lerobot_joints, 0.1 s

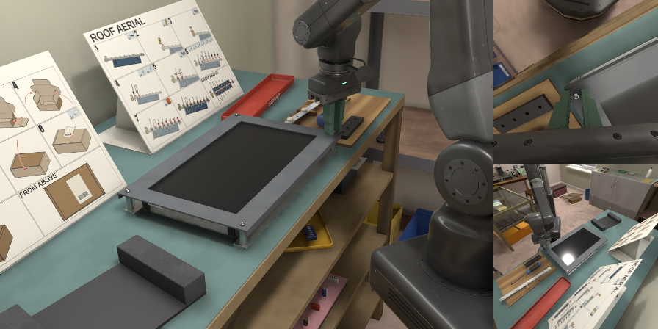R joints -17 24 104 0 51 2, 445 51 59, 0 0 -100, -27 96 0, 15. Torso joints 354. Base. Camera -507 599 549, 83 -30 -47, -36 -93 -4
{"j1.pos": -17.2, "j2.pos": 24.3, "j3.pos": 104.3, "j4.pos": -0.1, "j5.pos": 51.2, "j6.pos": 1.6, "grip.pos": 13, "t1.pos": 353.5, "forward.pos": 0.0, "left.pos": 0.0, "turn_left.pos": 0.0}

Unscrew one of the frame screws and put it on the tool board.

{"j1.pos": -17.1, "j2.pos": 24.4, "j3.pos": 104.0, "j4.pos": 0.4, "j5.pos": 51.5, "j6.pos": 30.2, "grip.pos": 13, "t1.pos": 353.5, "forward.pos": -0.1, "left.pos": 0.0, "turn_left.pos": 0.0}
